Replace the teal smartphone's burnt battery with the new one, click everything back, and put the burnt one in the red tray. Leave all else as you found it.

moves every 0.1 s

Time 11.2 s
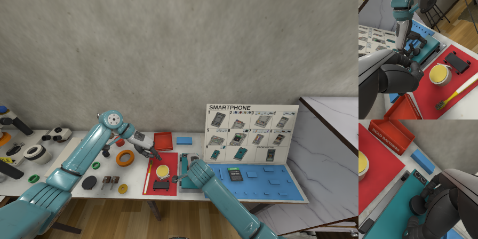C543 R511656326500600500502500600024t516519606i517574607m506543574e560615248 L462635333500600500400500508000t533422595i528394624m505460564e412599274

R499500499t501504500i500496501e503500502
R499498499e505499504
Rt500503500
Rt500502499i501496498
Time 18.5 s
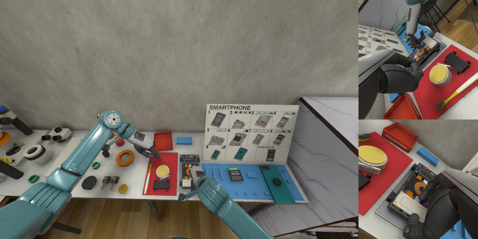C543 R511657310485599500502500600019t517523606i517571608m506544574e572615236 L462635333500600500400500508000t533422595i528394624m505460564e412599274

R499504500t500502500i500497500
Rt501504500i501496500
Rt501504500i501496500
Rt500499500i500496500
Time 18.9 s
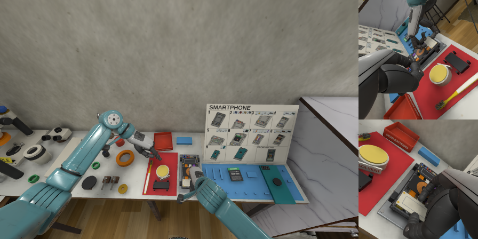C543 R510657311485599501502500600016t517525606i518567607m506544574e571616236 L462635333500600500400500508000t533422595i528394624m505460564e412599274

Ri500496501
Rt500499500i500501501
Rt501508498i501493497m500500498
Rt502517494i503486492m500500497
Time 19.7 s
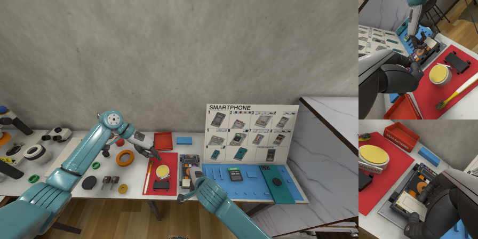C543 R510657311484599500502500600014t517526607i517566608m506544570e571615236 L462635333500600500400500508000t533422595i528394624m505460564e412599274

Rt502521490i504480489m500500497
hold
Rt502522490i504479488m500500497
hold
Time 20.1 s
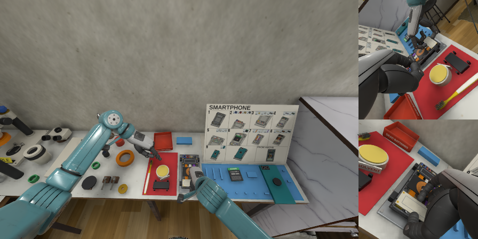C543 R510657311484599500502500600014t517526607i518566608m506544567e571615236 L462635333500600500400500508000t533422595i528394624m505460564e411599274

R500500500t502523489i503479487m500500497
R501498500
R501496500t503524488i505478486m500501498
R500495500
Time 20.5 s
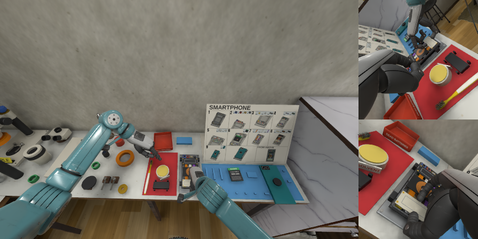C543 R510657310485599500502501600014t518526608i519566609m506544564e571615236 L462635333500600500400500508000t533422595i528394624m505460564e411599274

R500494500
R501493500
R501495500
R500497500
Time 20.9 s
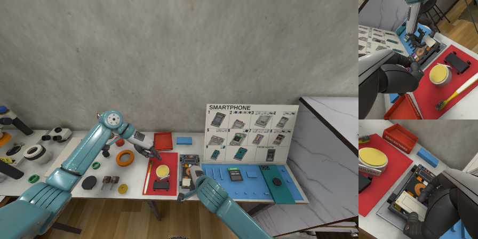C543 R510655311484599500502500600015t518526608i517566608m506545563e571615237 L462635333500600500400500508000t533422595i528394624m505460564e411599274

R500498500
hold
R500500500
hold
R501500500t501522487i504480488m500500499
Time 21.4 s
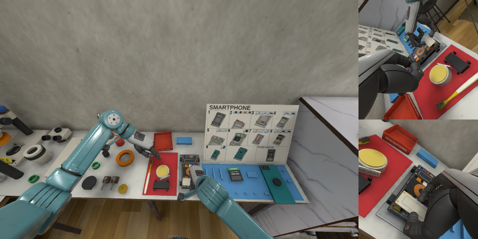C543 R510654310484599500502500600015t518526608i517566608m506545563e571615236 L462635333500600500400500508000t533422595i528394624m505460564e412599274

R506498499t500518490i503483491
R514497498t500514492i503487493
R525499496500499500500t500512494i502488495
R535502495t499510494i502490495
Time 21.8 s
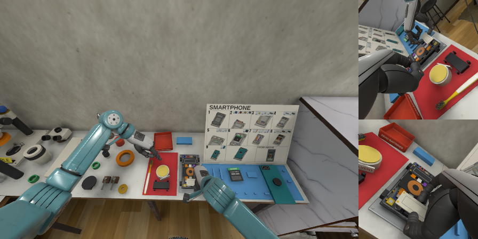C543 R516654309485599500501500600015t518526608i518566608m506545562e577614235 L462635333500600500400500508000t533422595i528394624m505460564e412599274

R545503494500499500500t499509495i501491496
R551504492500498500500t499508496i500492496e548481486
R555504491500498500500t500507496e552475486
R556505492500498500500t500506497e549470486
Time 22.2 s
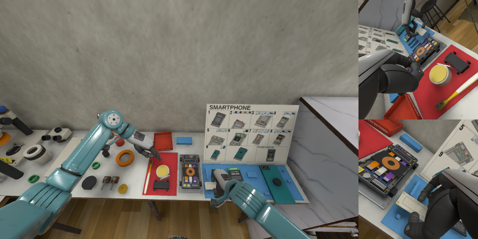C543 R537655306485599500499500600015t517526607i517566608m506545562e596607229 L462635333500600500400500508000t533422595i528394624m505460564e411599274

R555505492i501492497
R552505492500498500500
R545507493
R536510495500499500500i502493496
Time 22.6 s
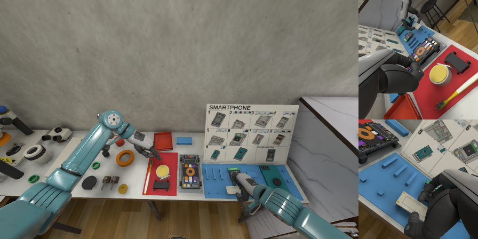C543 R559657303484599500496500600015t517526607i517566609m506545562e613593223 L462635333500600500400500508000t533422595i528394624m505460564e411599274

R522512497t500505497
R510513499t500504498i501495498
R502509500t500501500i500498500
R500503500t500499500i499500500
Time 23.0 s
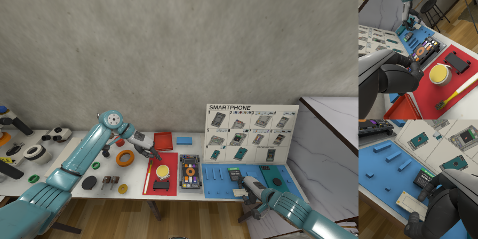C543 R565662303484599500496500600015t517526607i518567608m506545562e615591222 L462635333500600500400500508000t533422595i528394624m505460564e412599274

Rt500498500i499502500
Rt500498500i499503500
Rt500497500i500503500
Rt500498500i500503500m500499503
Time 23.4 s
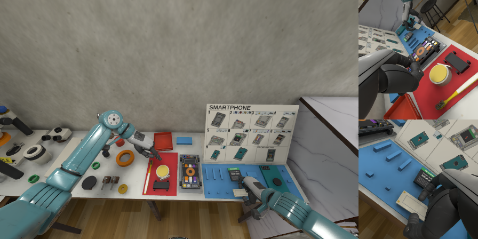C543 R565662302484599500496500600018t517524607i517569608m506545562e615591222 L462635333500600500400500508000t533422595i528394624m505460564e412599274

Rt500499500m500499506
hold
Ri500500499m500500506
Rm500500506
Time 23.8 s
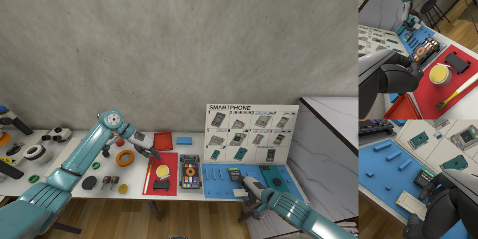C543 R565662302484599500496500600020t517523607i517571608m506544569e615591222 L462635333500600500400500508000t533422595i528394624m505460564e412599274

Rm500500505
hold
R499499500m500500502
R497493501
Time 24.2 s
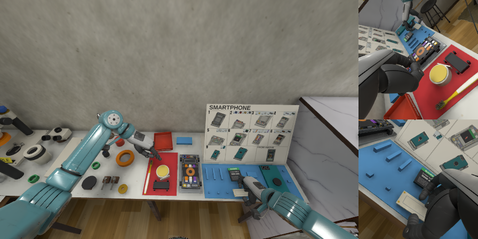C543 R565662302484599500496500600019t517523607i517571607m506544574e615591222 L462635333500600500400500508000t533422595i528394624m505460564e412599274

R492487503t500497499i500503500
R480487508t499495500i499506500
R467489513500501500500
R455492517500502500500
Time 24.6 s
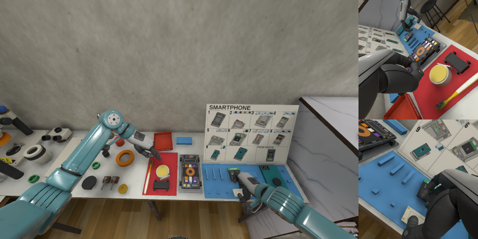C543 R557657306484599500496500600026t516519607i516575607m506543574e610595225 L462635333500600500400500508000t533422595i528394624m505460564e411599274

R448495520500502500500
R445496521500502500500e455532527
R444495522500502500500e453526529
R444495521500502500500e451521528
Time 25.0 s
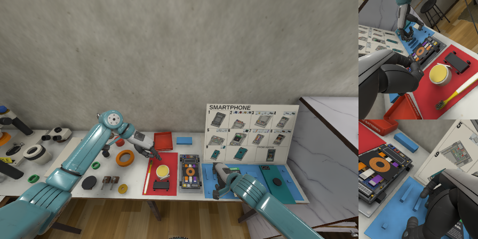C543 R534655314484599500500500600027t516518607i516576607m506543574e591609236 L462635333500600500400500508000t533422595i528394624m505460564e411599274

R446496520
R453499518500501500500
R461502515
R476507509501501500500
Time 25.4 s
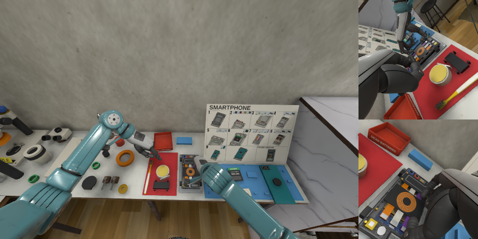C543 R513655322485599500501501600027t516518607i516576607m506543574e572614246 L462635333500600500400500508000t533422595i528394624m505460564e412599274

R489511504
R497508501
R499503500t500503499i500497500
Rt501505500i500495500
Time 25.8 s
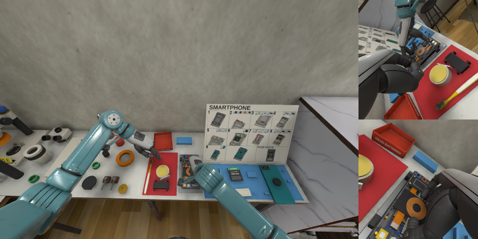C543 R510657323485599501502499600027t515518606i516576607m506543574e569614246 L462635333500600500400500508000t533422595i528394624m505460564e411599274

hold
Rt501500500i501495500
Rt501504499i501496498m500500499
Rt502513497i502487495m500500497
Rt502522493i503481491
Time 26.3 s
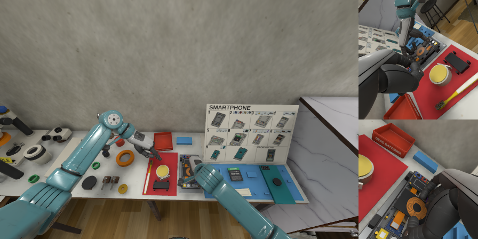C543 R510657323485599501502500600024t516519606i517573608m506544573e569614246 L462635333500600500400500508000t533422595i528394624m505460564e412599274

Rt503524492i504478489m500500497
Rm500500497
Rt503524491m500500497
Ri505477488m500500497
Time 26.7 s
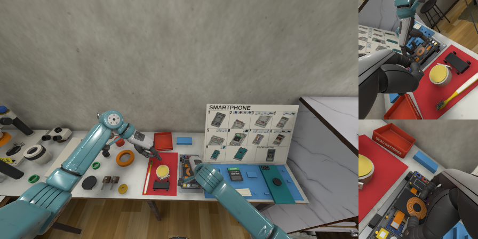C543 R510657323485599500502500600024t516520607i517573608m506544569e569614246 L462635333500600500400500508000t533422595i528394624m505460564e411599274

Rm500500497
hold
Ri501477488m500500497
R497499501
